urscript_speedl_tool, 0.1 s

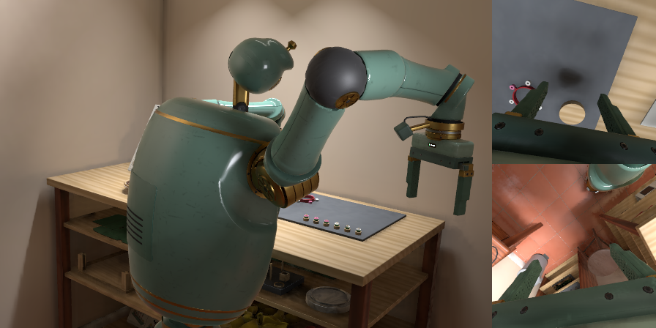R 373 287 1036, 0 100 0, -47 0 88, 110. L 101 456 1928, -1 100 -1, -78 0 63, 80. Base. Camera 565, 1 22 98, 100 -5 0

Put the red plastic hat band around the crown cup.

speedl(in_tool([0.000, 0.000, 0.000, 0.00, 0.00, 0.00]), a=5) # right
rq_move(0) # right
speedl(in_tool([-0.146, -0.187, 0.009, -0.02, -0.01, -0.05]), a=5) # left
rq_move(69) # left
set_base([0.000, 0.000, 0.00])
